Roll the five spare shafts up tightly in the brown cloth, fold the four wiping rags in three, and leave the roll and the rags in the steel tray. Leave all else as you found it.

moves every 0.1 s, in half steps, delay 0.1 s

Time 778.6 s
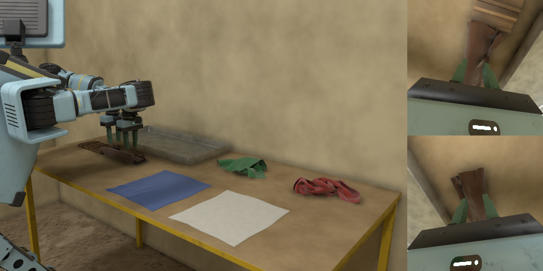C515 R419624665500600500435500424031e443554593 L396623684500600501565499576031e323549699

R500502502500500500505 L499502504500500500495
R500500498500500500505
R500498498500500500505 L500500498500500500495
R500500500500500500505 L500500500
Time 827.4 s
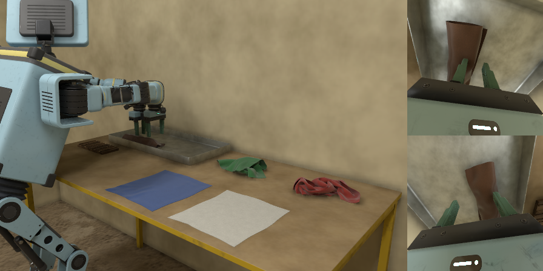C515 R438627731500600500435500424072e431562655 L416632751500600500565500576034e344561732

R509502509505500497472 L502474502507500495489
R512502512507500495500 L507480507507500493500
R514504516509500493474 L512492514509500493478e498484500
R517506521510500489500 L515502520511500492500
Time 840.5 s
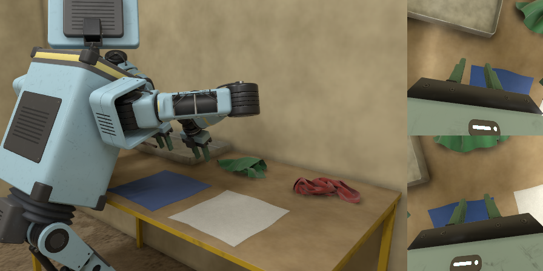C515 R501618605528591532575500434041e528547526 L462618639528591532575500434043e405533677

B500489500
B500493500
hold
hold
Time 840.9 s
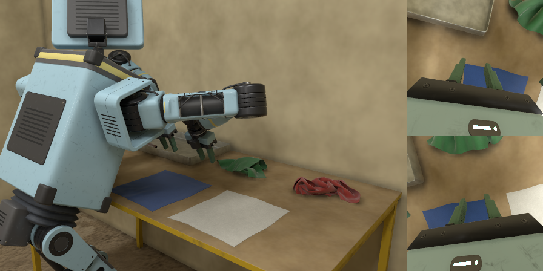C515 R505618602528591532575501434041e532547523 L466618636528591532575500434043e409533674

hold
hold
hold
R498514498 L500514498
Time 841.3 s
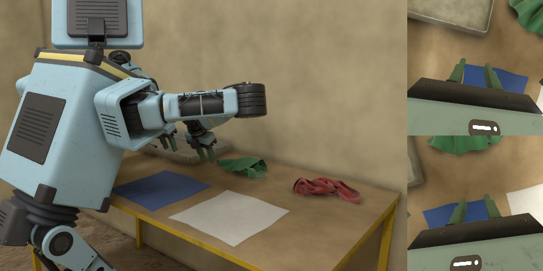C515 R505618602528591532575500434041e532547523 L466618636528591532575500434043e409533674

R496528497 L499528496
R494546497 L495546493
R492556497 L495556491
R490562497 L495562491
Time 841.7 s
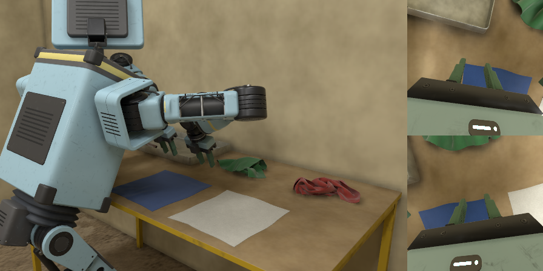C515 R504625601528591532575500434041e533552525 L465625635528591532575500434043e412539673

R492560497500498500500 L495560491
R494550497 L495550493
R496536497 L497536495
R498524498 L498524498
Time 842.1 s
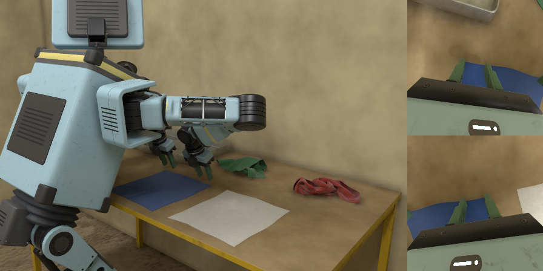C515 R502636601527591532576500435041e533557528 L464636634528591532575500434043e415545672

R498518498 L500518500
R498512500 L500512500
R500508500e499498510 L500508500
Re499496506
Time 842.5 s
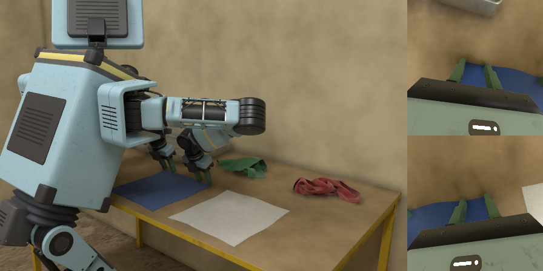C515 R502640601528590532576500435041e533559528 L464640633528591532575500434043e416548672

L500504500500498500497
L500504500500498500496
hold
L500504500500500500503
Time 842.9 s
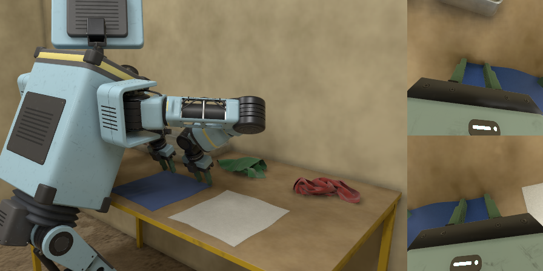C515 R502640600528590533576500435041e533558529 L464640633528590532576500435039e416549671

hold
hold
R500504500500500502497 L500504500498500502495
hold
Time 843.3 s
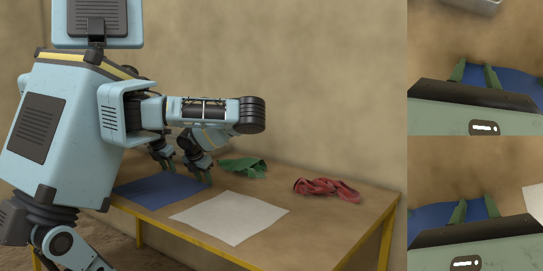C515 R502640601528590533576500435041e533558529 L464640633528590533576500435042e416549671

L500504500500500500500
hold
hold
R500504500500500500494 L500504502500500502496
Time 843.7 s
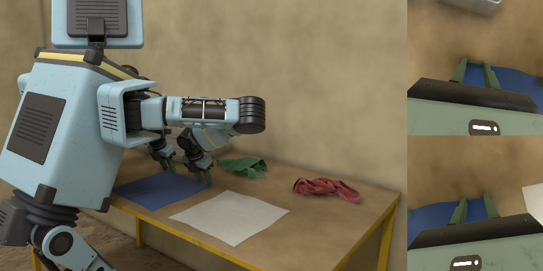C515 R502640600528590532576500435038e533558529 L464640633528590532576500435037e416549671

hold
hold
hold
R500504500498500502496 L500504502498500500495
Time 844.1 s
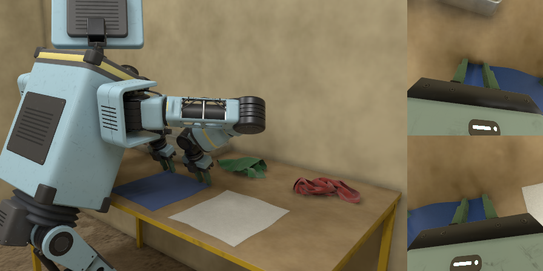C515 R502640601528590533576500435032e533558529 L464640633527591532576500435033e416549671

hold
L498504500500500500500
hold
R500504500500500500495 L500504500500500500495
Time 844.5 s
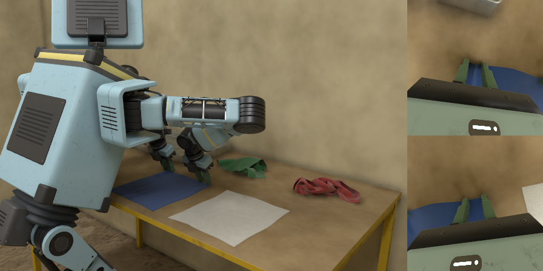C515 R502640601528591532576500435028e533558529 L464640633528590532576500435029e416549671

hold
hold
hold
R500504500500500502496 L500504502500500502496
hold
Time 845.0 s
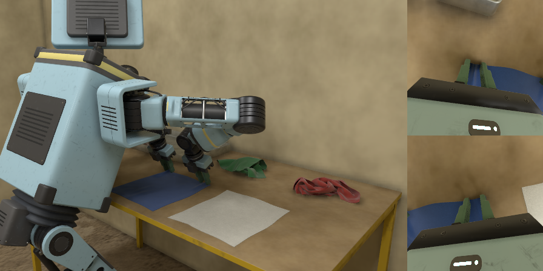C515 R502640601528590532576500435024e533558529 L464640633528590532576500435024e416549671

hold
hold
R500504500500500500495 L500504500500500500495
hold
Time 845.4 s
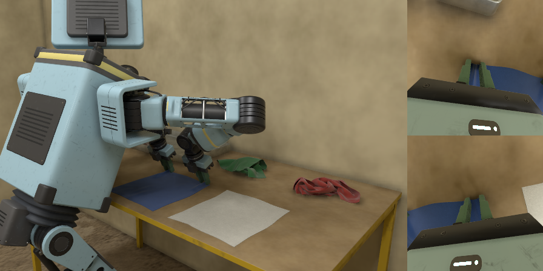C515 R502640601528591532576500435016e533558529 L464640633528591532576500434015e416549671

hold
hold
R502506498500500502495 L500504502500500500495
hold
R502504498
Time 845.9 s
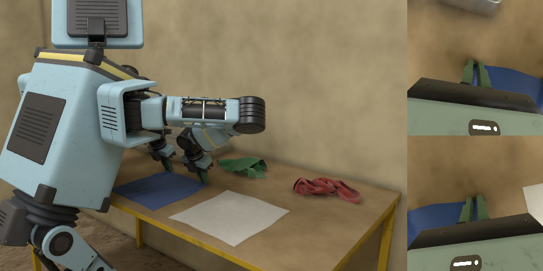C515 R502640601527590533576501435011e533558529 L464640633528590532575500434011e416549671

hold
R502504498498500500497 L498504502500500502497
hold
hold
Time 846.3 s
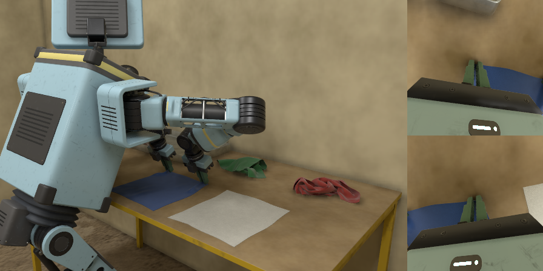C515 R502640601527591533576501435007e533558529 L465640633528590532575500434007e416549671

hold
R505504497498502498497 L497504504500498502497
Le503496496
R505504495498502498504 L495504505502498502504
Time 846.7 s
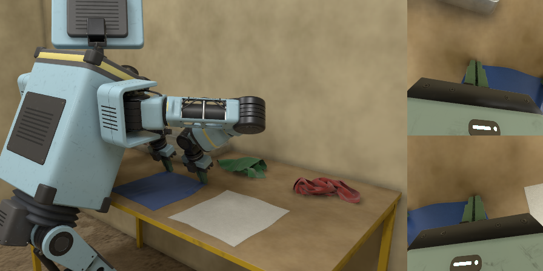C515 R501640601527590533576501435003e533558529 L465640633528591531575499434002e416549671

hold
hold
L495504505502500502500
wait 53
R505502497 L497500506
R504498499 L497496504
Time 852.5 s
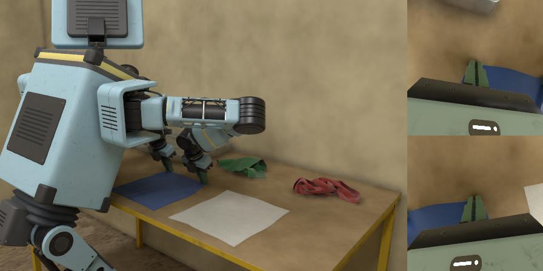C515 R501640601527590533576501435005e533559529 L465640633529591531575499434004e416548671

R504492499 L499490504
R502480502 L499480504
R499468504 L499468506502498500500
R499456508500500498495 L499456508504500499495
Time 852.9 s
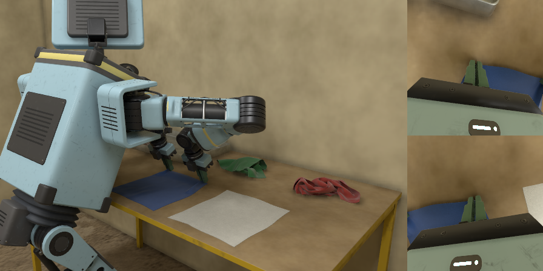C515 R501638602527590533576501435004e533558529 L465638633528591531575499434004e416546671

R501444510503500496500 L499444510504500499500
R501434510503500494500 L496434512504500499500
R500426512503500494500 L496426514504500499500
R500422514503500496500e496456499 L498422516505500497500
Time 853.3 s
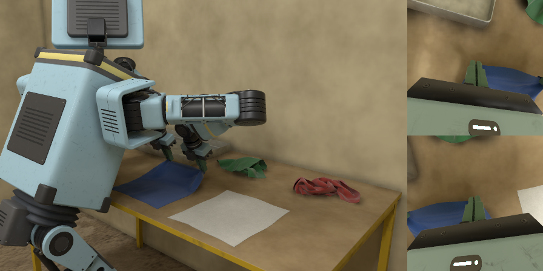C515 R501627604529589535576501435002e533552529 L465626634530589533575499434002e413539672

R502420514503502496500e496452501 L497420518505498497500
R500420516503502494500 L495420520505498497500
R497420518503500494500 L495420521505500497500
R497422520503500496500 L493422523506500499500e461448504
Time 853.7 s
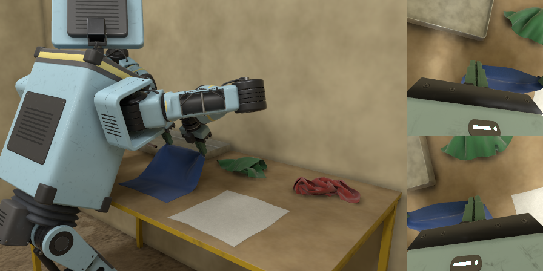C515 R501610607532587537576500435002e532543529 L465609638532587536576499435002e406528674

R497420522505500497500e489452508 L492422525506500499500e459450502
R497422524503500496500 L492424527504500499500e455456506
R494422527503500496500 L491424531505500497500
R494424529503502496500 L489424533
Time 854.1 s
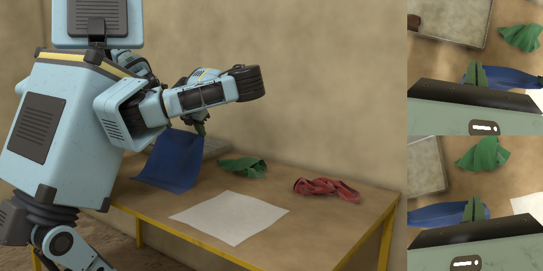C515 R499593612533586540576501435002e530534531 L463592642534586539575500434002e397518675

R496422530503502494500 L489424531504500499500
R494422527503500494500 L489424533504498499500
R494424527503500496500e481456517 L491426533505498497500e456484512
R495428532503500496500e481458519 L491430537e459498518
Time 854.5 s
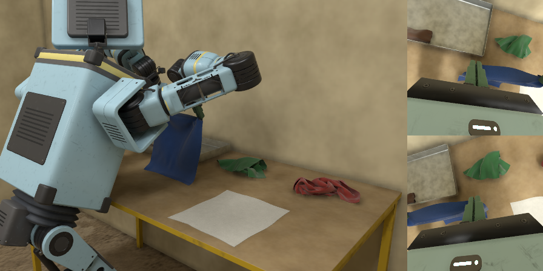C515 R497577618535584542576500435002e527525535 L461576649536584541576500434002e387511677

R497432536e485474530 L490434541504500499500e461500517
R496438540501502496500e490488539 L491438545e465502515
R498444542 L493444547e471514520
R501452547 L494452554e473516520
